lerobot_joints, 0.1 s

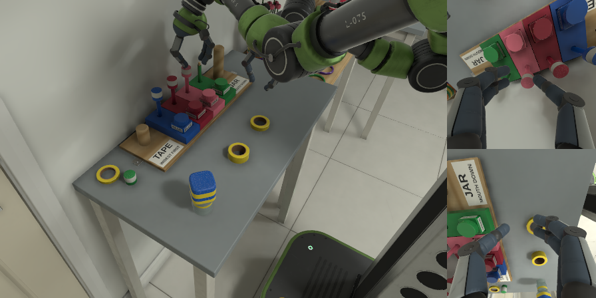R joints -18 -6 116 -12 -72 -162, 469 -117 112, 0 0 -100, -100 -1 0, 38, tips 0 -28 145, 12 27 146, -12 27 146. L joints -29 39 62 -37 -98 -97, 643 -27 164, -3 -6 -100, 50 87 -6, 37, tips 0 27 145, 12 -27 146, -12 -27 147. Torso joints 748. Base. Camera 135 650 689, 35 -59 -72, -84 -53 3
{"right_j1.pos": -18.2, "right_j2.pos": -6.1, "right_j3.pos": 116.4, "right_j4.pos": -11.9, "right_j5.pos": -71.9, "right_j6.pos": -162.4, "right_grip.pos": 30, "right_thumb_x.pos": 0.0, "right_thumb_y.pos": -28.0, "right_thumb_z.pos": 145.3, "right_index_x.pos": 11.5, "right_index_y.pos": 26.9, "right_index_z.pos": 146.4, "right_middle_x.pos": -11.5, "right_middle_y.pos": 26.5, "right_middle_z.pos": 146.2, "left_j1.pos": -29.1, "left_j2.pos": 38.9, "left_j3.pos": 62.5, "left_j4.pos": -36.8, "left_j5.pos": -98.4, "left_j6.pos": -97.0, "left_grip.pos": 29, "left_thumb_x.pos": 0.0, "left_thumb_y.pos": 27.3, "left_thumb_z.pos": 145.2, "left_index_x.pos": 11.5, "left_index_y.pos": -26.5, "left_index_z.pos": 146.5, "left_middle_x.pos": -11.5, "left_middle_y.pos": -26.8, "left_middle_z.pos": 146.9, "t1.pos": 748.1, "forward.pos": 0.0, "left.pos": 0.0, "turn_left.pos": 0.0}

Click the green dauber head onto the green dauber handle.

{"right_j1.pos": -18.7, "right_j2.pos": -6.0, "right_j3.pos": 116.3, "right_j4.pos": -12.4, "right_j5.pos": -72.1, "right_j6.pos": -162.0, "right_grip.pos": 29, "right_thumb_x.pos": 0.0, "right_thumb_y.pos": -27.8, "right_thumb_z.pos": 144.6, "right_index_x.pos": 11.5, "right_index_y.pos": 27.0, "right_index_z.pos": 146.4, "right_middle_x.pos": -11.5, "right_middle_y.pos": 27.1, "right_middle_z.pos": 146.2, "left_j1.pos": -28.9, "left_j2.pos": 38.6, "left_j3.pos": 62.9, "left_j4.pos": -36.7, "left_j5.pos": -98.4, "left_j6.pos": -97.3, "left_grip.pos": 30, "left_thumb_x.pos": 0.0, "left_thumb_y.pos": 26.9, "left_thumb_z.pos": 144.8, "left_index_x.pos": 11.5, "left_index_y.pos": -26.7, "left_index_z.pos": 146.4, "left_middle_x.pos": -11.5, "left_middle_y.pos": -26.9, "left_middle_z.pos": 146.9, "t1.pos": 748.1, "forward.pos": 0.0, "left.pos": 8.7, "turn_left.pos": 0.0}
